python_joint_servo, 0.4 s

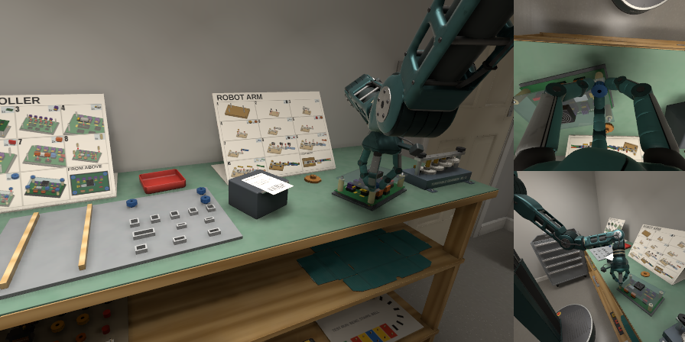R joints 31 33 64 -40 -94 -94, 457 -304 73, 1 0 -100, 50 87 1, 20, tips 0 -18 153, 16 9 152, -16 9 152. Torso joints 795. Base. Camera -7 290 365, 83 -43 -36, -45 -89 3
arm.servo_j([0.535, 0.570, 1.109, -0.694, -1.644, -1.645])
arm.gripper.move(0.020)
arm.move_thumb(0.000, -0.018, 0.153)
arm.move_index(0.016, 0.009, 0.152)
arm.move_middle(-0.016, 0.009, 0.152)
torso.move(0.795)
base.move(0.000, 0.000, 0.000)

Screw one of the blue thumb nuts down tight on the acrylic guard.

arm.servo_j([0.560, 0.781, 0.704, -0.564, -1.907, -0.973])
arm.gripper.move(0.005)
arm.move_thumb(0.000, -0.008, 0.148)
arm.move_index(0.004, 0.002, 0.146)
arm.move_middle(-0.004, 0.003, 0.146)
